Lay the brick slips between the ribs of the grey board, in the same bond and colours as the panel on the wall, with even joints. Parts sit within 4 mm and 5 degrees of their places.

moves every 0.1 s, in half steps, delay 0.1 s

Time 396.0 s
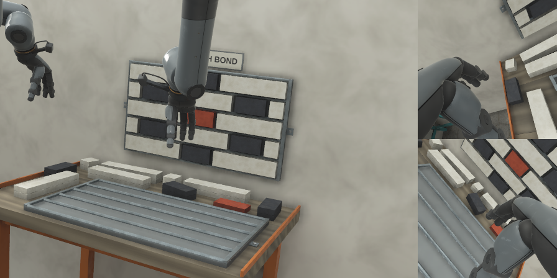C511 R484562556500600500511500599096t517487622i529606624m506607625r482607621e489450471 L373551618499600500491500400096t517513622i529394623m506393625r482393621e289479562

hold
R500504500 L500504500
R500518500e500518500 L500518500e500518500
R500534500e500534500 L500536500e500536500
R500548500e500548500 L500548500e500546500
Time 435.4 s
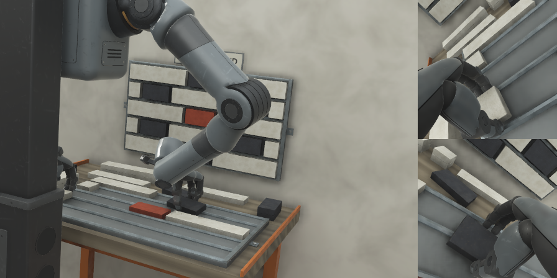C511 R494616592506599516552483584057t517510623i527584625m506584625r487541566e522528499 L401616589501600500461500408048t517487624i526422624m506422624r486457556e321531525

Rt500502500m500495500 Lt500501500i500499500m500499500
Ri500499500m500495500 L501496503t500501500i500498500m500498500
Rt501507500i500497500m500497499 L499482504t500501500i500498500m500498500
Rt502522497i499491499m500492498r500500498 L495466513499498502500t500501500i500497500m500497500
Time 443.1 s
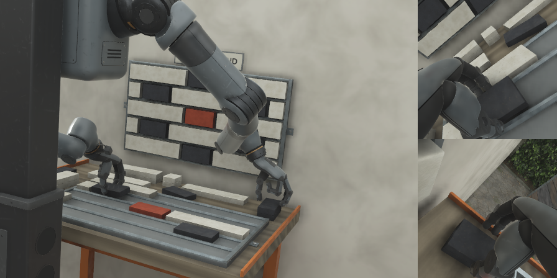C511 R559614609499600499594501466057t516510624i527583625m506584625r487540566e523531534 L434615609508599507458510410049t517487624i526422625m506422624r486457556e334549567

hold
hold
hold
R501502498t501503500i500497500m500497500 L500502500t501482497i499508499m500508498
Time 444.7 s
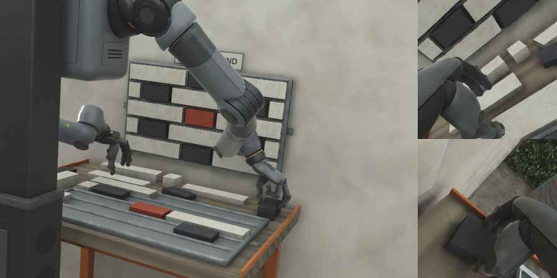C511 R559616609499600500594501465048t516514624i526579625m506579625r487540561e522532535 L435604634510598519463521410057t517490624i527417625m506417625r487460565e336549577

R500462500t502518497i499491499m500490498r500501497 L503514610521494495500e534502536
R501466498t502517498m500491498 L506518602517494493500e536502536
R500476500t502516498i499492499m500492498r500501498 L505522593515494495500e538500535
R500486500i499491499m500491498r500501498 L502520571510496497500
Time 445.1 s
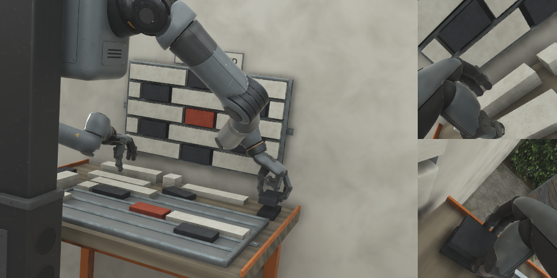C511 R559609609499600500594501466049t517514624i526579625m506579625r487541558e525529533 L437607658513594533468535412057t517490624i527417625m506417625r487460567e343549586

Rt502519497i499490499m500490498r500501499 L500516547507498498500
Rt502521497r500501499 L501508522
Rt502522496i499489498m500489497
L498498499
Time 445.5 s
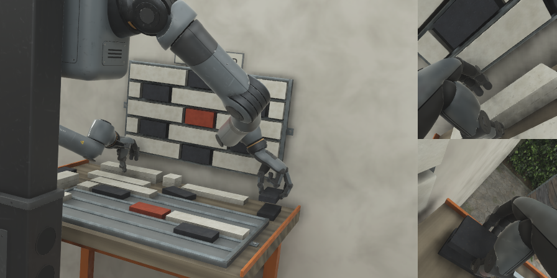C511 R559607609499600500594500465049t517513624i526579625m506579625r487542557e525529532 L437611670513592538470540413057t517490624i527417625m506417625r487460567e349549590

hold
L500500500
hold
L501510503
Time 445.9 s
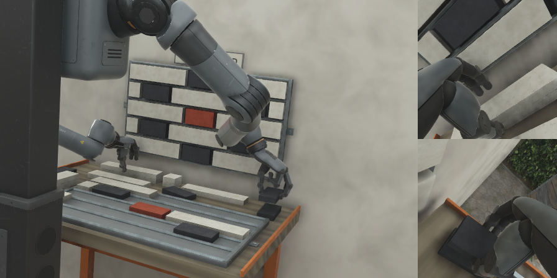C511 R559607609499600500594501465048t517513624i526578624m506578625r486542556e525529532 L437611670513591538470540413057t517490624i527417625m506417625r487460567e349549590

L503530510503500499500
L507534515
L507522517503500499500
L506510519497500501500
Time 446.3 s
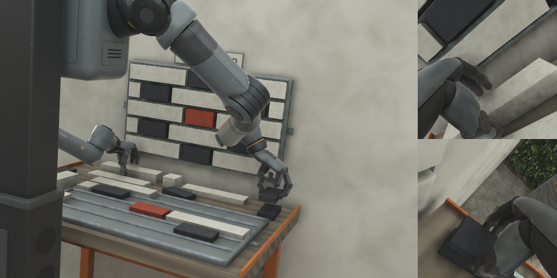C511 R559607609499600500594501465048t517513624i526578624m506578625r486542556e525529532 L438615672514591539471542414057t517490624i527417625m506417625r487460567e352549591

L503508514490500503500
L502506507483500505500
L499500502478500507500
L501496498473500509500
